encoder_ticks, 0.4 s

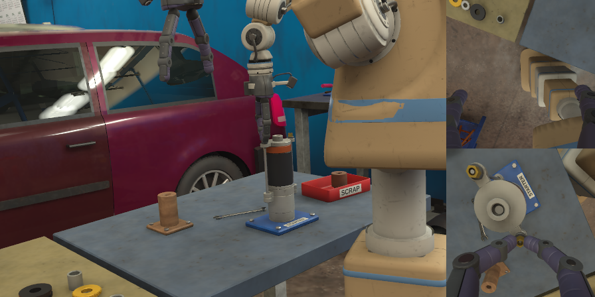R joints 119 20 -112 116 -68 18 61, 340 -168 234, 0 0 -100, -55 84 0, 6, tips 0 -12 146, 0 10 147. L joints 159 29 -122 115 -71 54 -101, 301 240 426, 0 0 -100, 0 -100 0, 126, tips 0 75 146, 0 -74 147. Torso joints 562. Base. Camera -159 1047 470, 44 -88 -19, -90 -43 -7
3397,2281,775,3371,1274,2254,2742,6,0,-12,146,0,10,147,3855,2372,656,3359,1239,2665,894,126,0,75,146,0,-74,147,562,0,0,2048

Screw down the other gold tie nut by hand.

3382,2285,796,3368,1249,2250,3315,0,0,-4,143,0,0,142,3855,2372,656,3359,1239,2666,894,126,0,75,146,0,-74,147,562,0,0,2048
